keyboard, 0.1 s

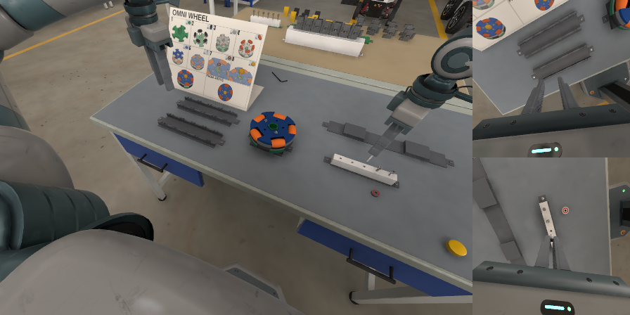R 388 416 342, 0 100 0, -77 0 -64, 8. L -219 340 545, 0 100 0, 71 0 -70, 35. Base. Camera 524, 0 80 60, 100 0 0

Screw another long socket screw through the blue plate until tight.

R> a15 r7 w9 q11 x8
